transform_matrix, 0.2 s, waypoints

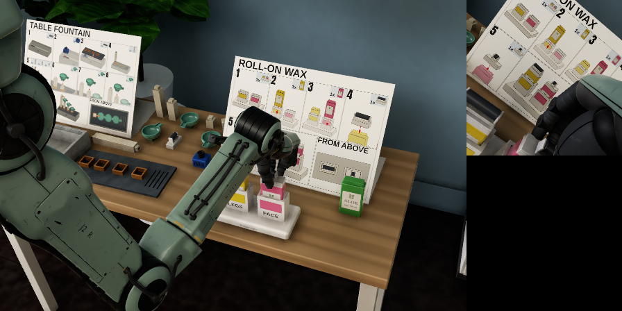R 645 -72 154, 2 1 -100, 100 7 2, 18, tips 20 37 148, 31 74 150, 8 75 149, -13 52 67. Camera -174 -450 967, 67 39 -64, 46 -89 -6
matrix: -0.067 0.998 0.016 0.645 0.998 0.067 0.008 -0.072 0.007 0.016 -1.000 0.154; gripper: 0.018; thumb: 0.020 0.037 0.148; index: 0.031 0.074 0.150; middle: 0.008 0.075 0.149; ring: -0.013 0.052 0.067

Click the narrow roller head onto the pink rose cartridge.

matrix: -0.067 0.998 0.016 0.645 0.998 0.067 0.008 -0.072 0.007 0.016 -1.000 0.153; gripper: 0.004; thumb: 0.023 0.064 0.138; index: 0.029 0.060 0.145; middle: 0.007 0.063 0.144
